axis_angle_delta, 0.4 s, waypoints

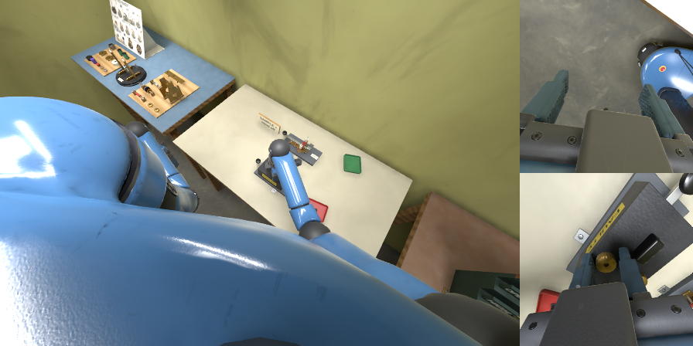R 440 89 97, 0 0 -100, 86 50 0, 33. L 300 596 123, 0 0 -100, 0 -100 0, 94. Base. Camera 87 23 855, 40 16 -90, 38 -93 0

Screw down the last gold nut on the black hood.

right position: -0.1 0.0 0.1; rotation: 0.00 -0.01 1.00 50.9
base: 0.0 0.0 0.0
